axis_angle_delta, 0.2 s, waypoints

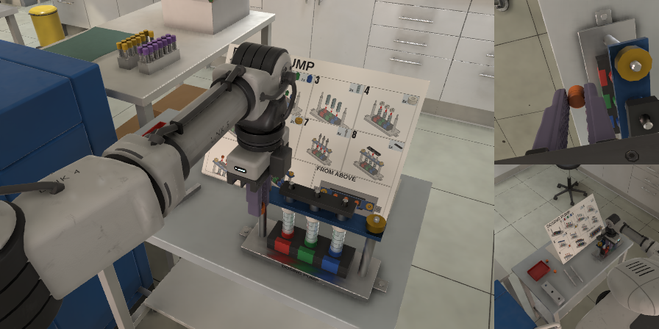R 572 -377 149, -1 0 -100, 100 3 -1, 17. Base. Camera 167 -597 579, 68 41 -61, 50 -86 -1

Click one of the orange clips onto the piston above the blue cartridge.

position: 3.3 -7.4 5.0; rotation: -0.59 0.61 -0.53 0.8; gripper: 0.0
base: -0.1 0.0 0.0
